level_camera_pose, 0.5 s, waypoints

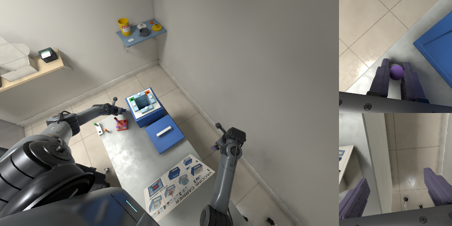R 314 782 153, -2 100 3, 78 -1 63, 94. L -412 963 482, 17 88 44, 93 0 -36, 23. Base. Camera 1002, 0 91 42, 100 0 0
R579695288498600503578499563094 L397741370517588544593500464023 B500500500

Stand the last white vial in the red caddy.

L396696369490588546598500522017
